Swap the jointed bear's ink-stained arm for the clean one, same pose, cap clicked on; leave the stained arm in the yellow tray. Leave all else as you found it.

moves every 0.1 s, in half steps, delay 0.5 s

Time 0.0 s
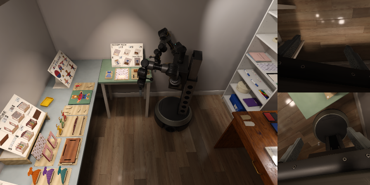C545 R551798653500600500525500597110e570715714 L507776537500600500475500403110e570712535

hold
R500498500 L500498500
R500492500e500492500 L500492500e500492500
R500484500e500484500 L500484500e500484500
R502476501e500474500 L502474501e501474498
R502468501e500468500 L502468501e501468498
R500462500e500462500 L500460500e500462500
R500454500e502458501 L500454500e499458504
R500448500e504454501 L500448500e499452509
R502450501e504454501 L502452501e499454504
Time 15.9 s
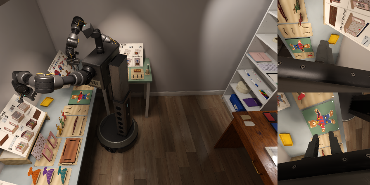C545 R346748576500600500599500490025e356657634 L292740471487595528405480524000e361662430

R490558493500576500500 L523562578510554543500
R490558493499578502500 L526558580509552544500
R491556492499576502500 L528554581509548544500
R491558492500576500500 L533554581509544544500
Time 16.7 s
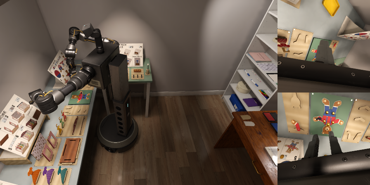C545 R341773572500600500533500406025e344679629 L298771501478576561487436576000e356693420

R490558493500576500500 L546542569500528540500
R490560493500574500500 L546542564496526538500
R494566494500570500500 L550544562493526536500
R498568496500564500500 L552546556491524535500
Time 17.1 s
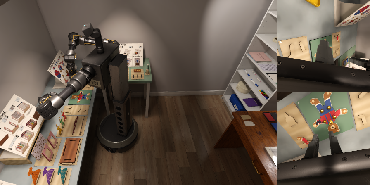C545 R339785571500600500477500403025e341692627 L305782518476565572531435569000e351708420

R500562500500554500500 L557550552488526533500
R502552501499542502500 L559552549485526531500
R502536501499528502500 L561550542483526529500
R499522502500518500500 L559548534482524527500
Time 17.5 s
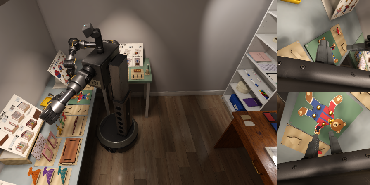C545 R336798569501600500428501430025e339704624 L314791533474558577562449559000e348727423

R500510500 L559544527483524522500
L553540521482524520500
L548534515485520516500
L538526511488516511500
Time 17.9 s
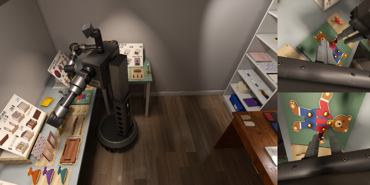C545 R336811568501600500407500464025e340717624 L326802544474558577583472549000e349746429

L524514507491510506500
hold
R500500500500502500500
hold
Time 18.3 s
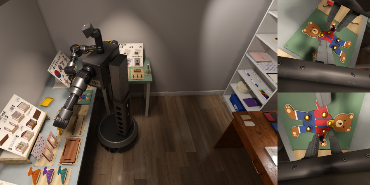C545 R336814568501600500404501472025e340720623 L338811551477564574593493535000e353760434

hold
R498520506 L496508517
R498540511 L490518534
R500546512 L486524546
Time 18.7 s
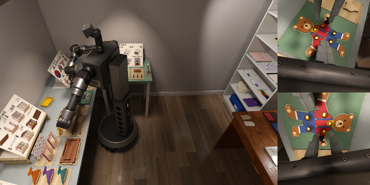C545 R336814568501600500404500472025e340720623 L343815552479567571596500528000e356764437

R498540511501498503500 L486526546
R498534506 L490526541
R502526501500500500500 L493524532
R503514499 L495520523
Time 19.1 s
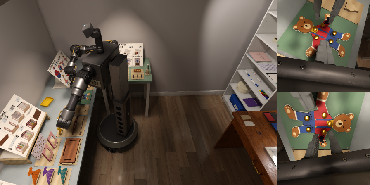C545 R336816569500600500404500472025e340721624 L343816553479567571596500528000e355765438

R500504500 L495518516
L497512508
L501504503
hold
